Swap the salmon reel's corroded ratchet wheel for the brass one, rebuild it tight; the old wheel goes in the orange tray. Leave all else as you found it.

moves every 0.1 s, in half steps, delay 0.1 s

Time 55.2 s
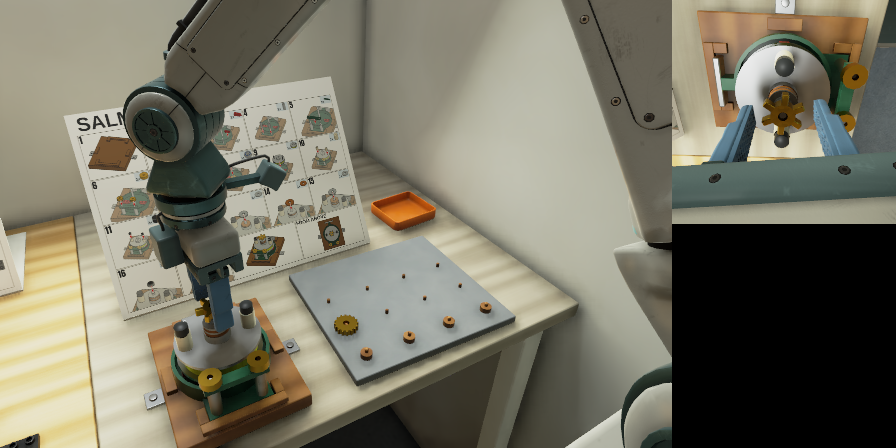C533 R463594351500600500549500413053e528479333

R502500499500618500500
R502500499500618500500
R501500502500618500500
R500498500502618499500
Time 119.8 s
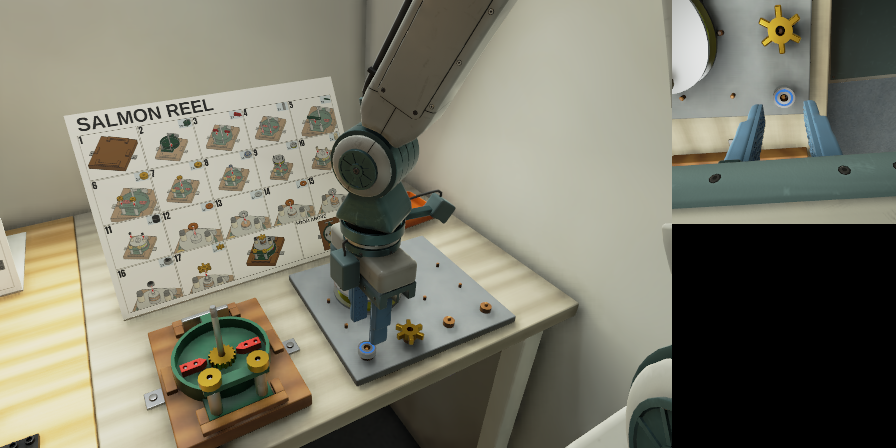C533 R509606356500600500548500412035e546473329

R500540500
R500536500
R500524500
R502510499
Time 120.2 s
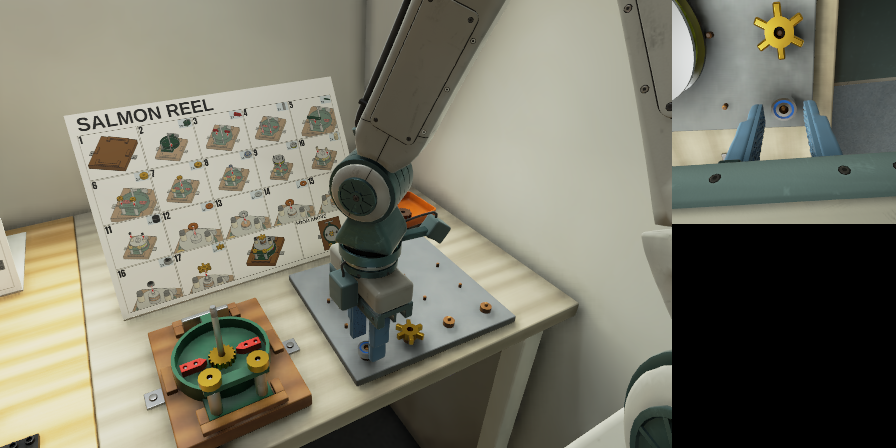C533 R509614355500600500548500412035e542477334

hold
R500500500
R500500500500500500478
hold
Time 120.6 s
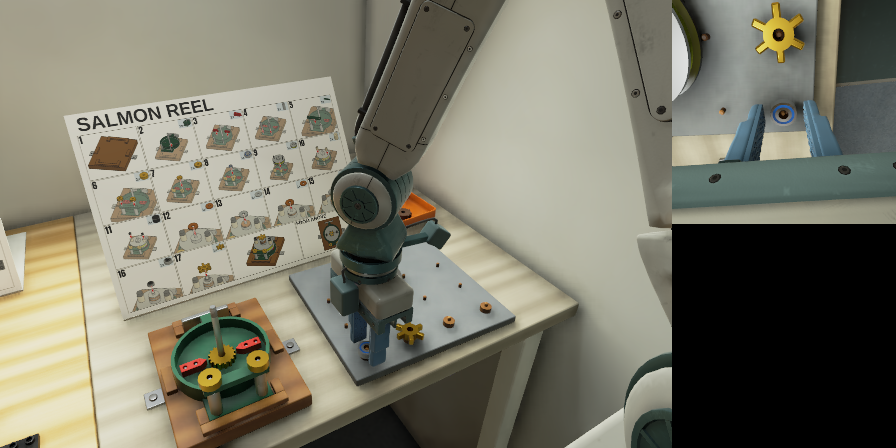C533 R509615355500600500548500412035e541477335

hold
hold
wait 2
R500486500
R496468499
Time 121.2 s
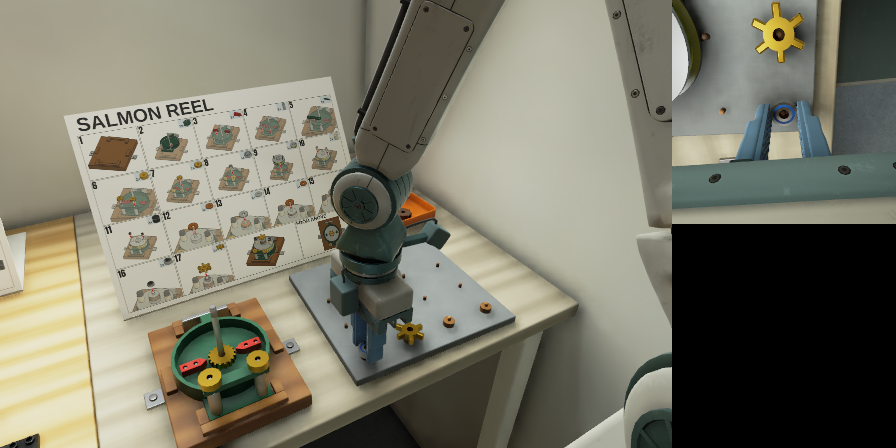C533 R509615355500600500548500412023e541477335

R481444500
R461430497
R438426496
R422430492
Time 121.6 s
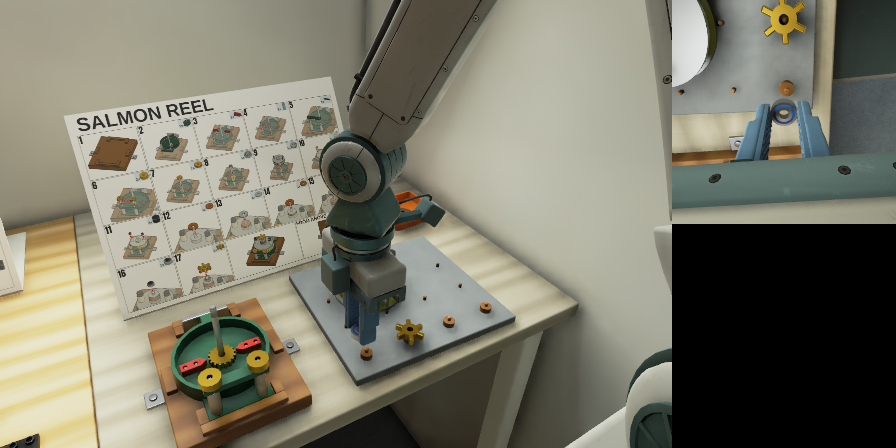C533 R505605355500600500548500412023e544473329

R410438492e485492484
R403444492
R399452491
R397462490
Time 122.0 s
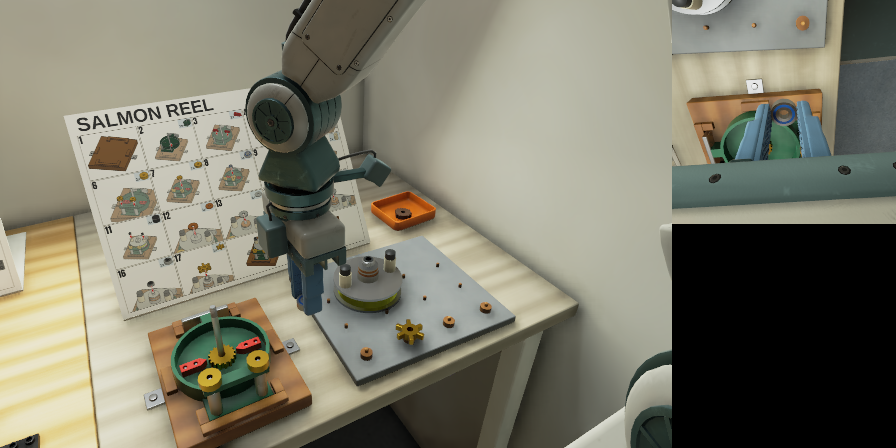C533 R490593353501600500548500412023e541470324

R401476491
R410490494
R436510495
R463522497
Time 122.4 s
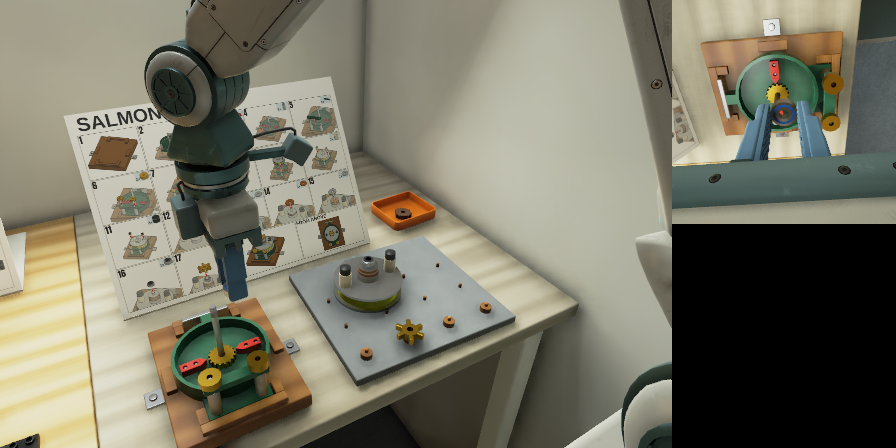C533 R468586351501600500548499412023e532474326

R487522498
R498514499
hold
R501502502
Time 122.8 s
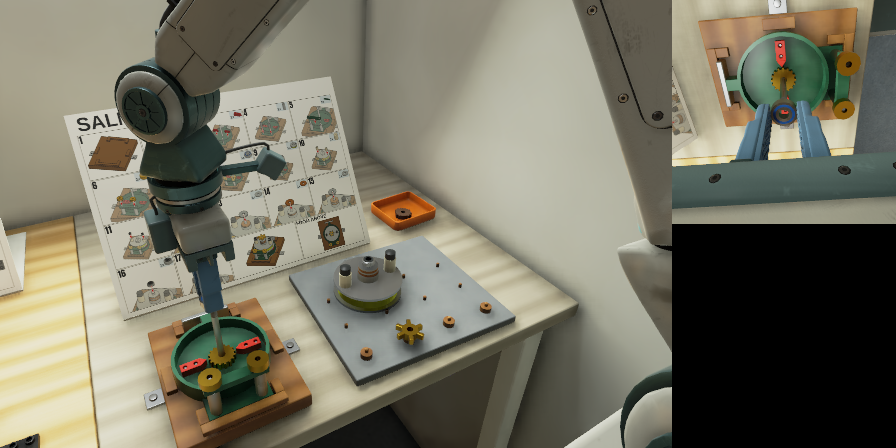C533 R463590351500600500548500412023e528477329

R501500502
hold
hold
R500504500
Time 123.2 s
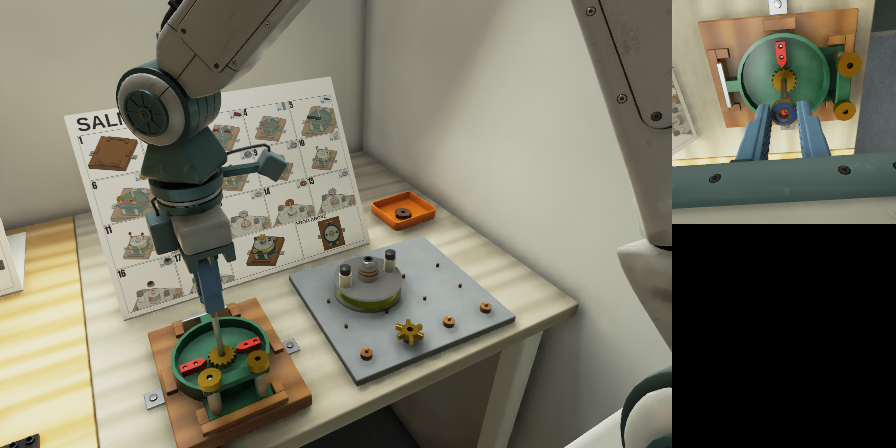C533 R463590351500600500548500412023e528477329

R500508500
R500510500
R500510500
R500510500
